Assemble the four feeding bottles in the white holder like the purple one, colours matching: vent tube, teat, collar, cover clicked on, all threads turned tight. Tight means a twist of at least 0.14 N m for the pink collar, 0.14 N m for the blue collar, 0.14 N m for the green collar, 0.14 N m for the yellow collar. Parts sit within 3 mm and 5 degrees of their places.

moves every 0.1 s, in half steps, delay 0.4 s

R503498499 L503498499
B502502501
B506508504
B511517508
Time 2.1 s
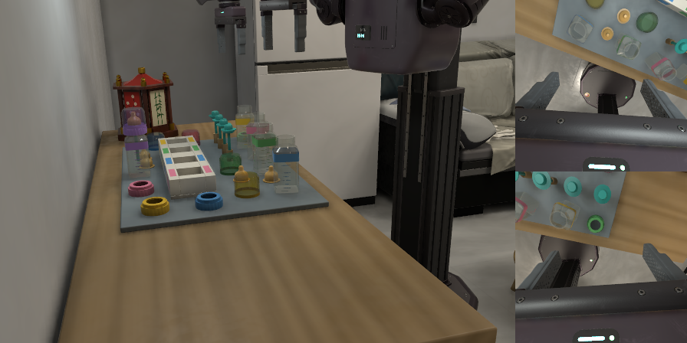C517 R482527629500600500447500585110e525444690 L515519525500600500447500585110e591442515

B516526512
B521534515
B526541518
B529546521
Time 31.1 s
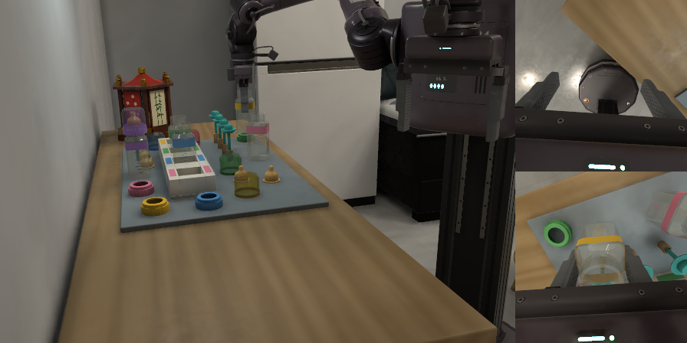C517 R490561605500600500504500400053e563478614 L565542416500600500423500563110e640465430

R428484471500490500500e430466451
R422498469500490500500e423488460
R422512469499490502500e420506468
R422522469499490502500
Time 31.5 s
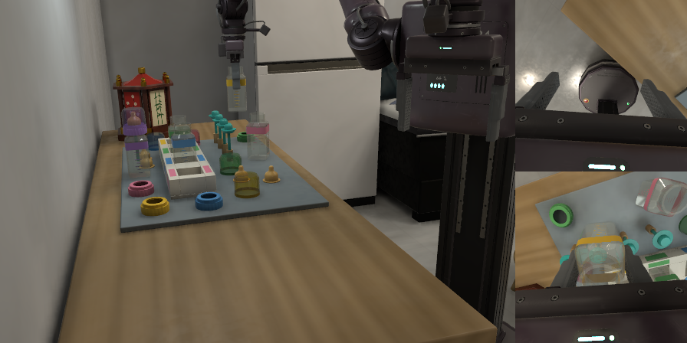C517 R481548602500600500508500400053e556469606 L565542416500600500423500563110e640465430

R423530468501490503500
R425536469502490501500
R428540471502490501500
R435542475499492502500
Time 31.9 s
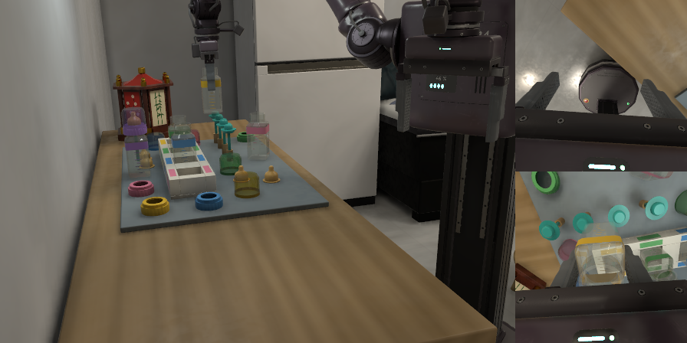C517 R461551594501600500517500401053e538469598 L565542416500600500423500563110e640465430

R453538481499494502500
R473530489499496502500
R491512496
R500500500
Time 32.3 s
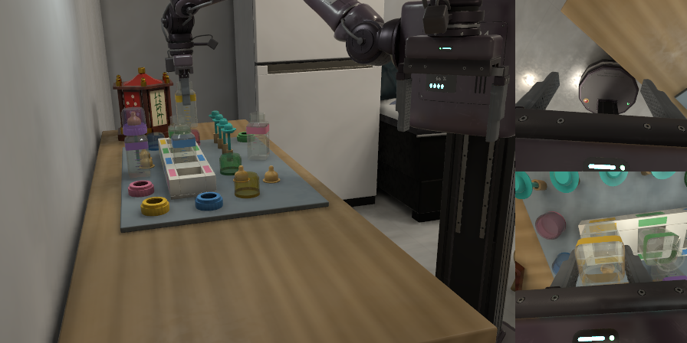C517 R445561588501600500523500403053e522475590 L565542416500600500423500563110e640465430

hold
hold
R503514499502500501500
R504528498
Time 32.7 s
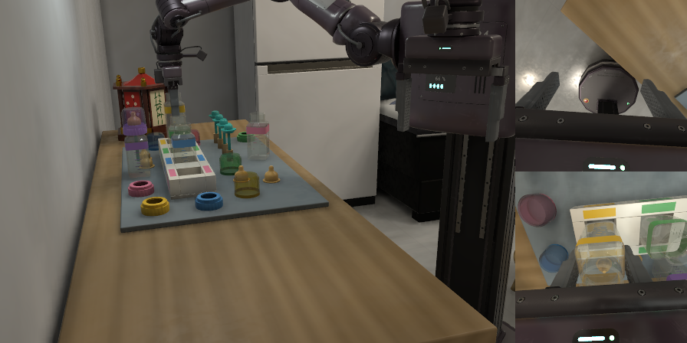C517 R443564587500600500524500403053e518478588 L565542416500600500423500563110e640465430

R503534499
R504532501
R504530501
R503524499
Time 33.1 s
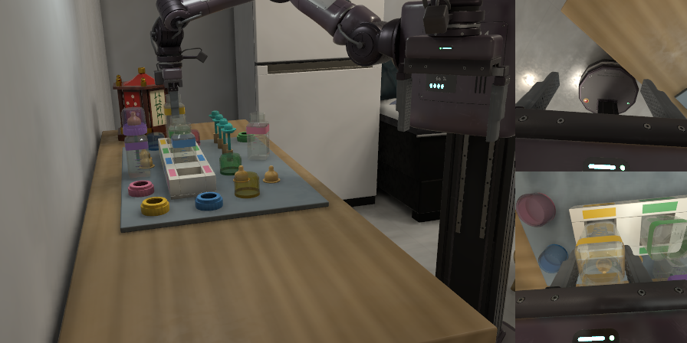C517 R442568586500600500524500403053e518480589 L565542416500600500423500563110e640465430

R503516499
R504508501
R503502502
hold
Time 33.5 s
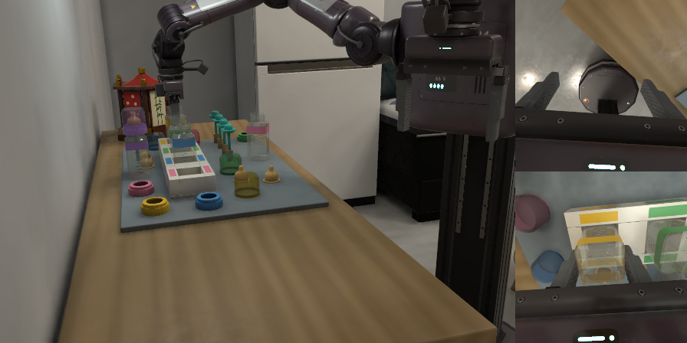C517 R442574586500600500524500403053e517483591 L565542416500600500423500563110e640465430

hold
R503500499500500500519
hold
hold
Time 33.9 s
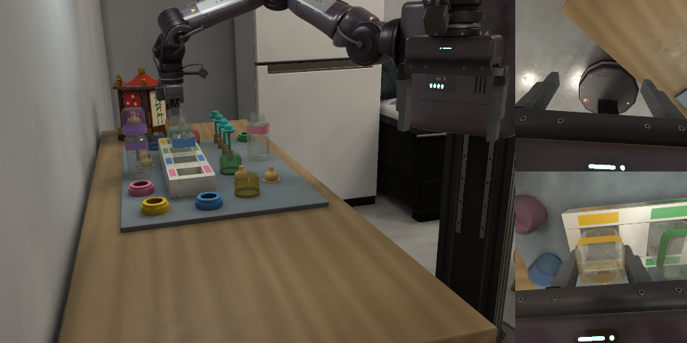C517 R442575586500600500524500403053e516484591 L565542416500600500423500563110e640465430

hold
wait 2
R504490501
R503464502
R504438501
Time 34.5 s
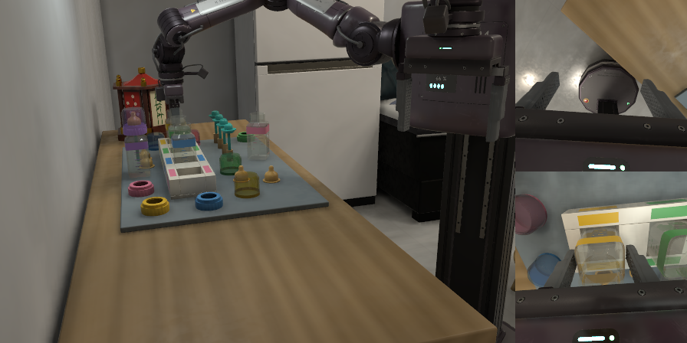C517 R442576586500600500524500403072e516484591 L565542416500600500423500563110e640465430

R503422499
R506420499
R517440497500502500500
R531464494500506500500
